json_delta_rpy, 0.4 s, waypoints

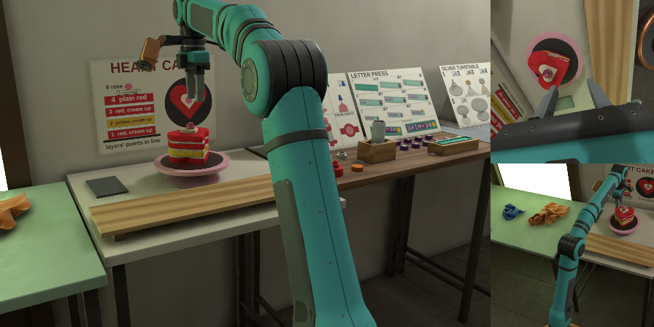R 855 -88 268, 0 0 -100, -100 0 0, 56. Camera -282 360 460, 84 -45 -30, -47 -88 -1

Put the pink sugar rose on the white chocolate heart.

{"done": true}
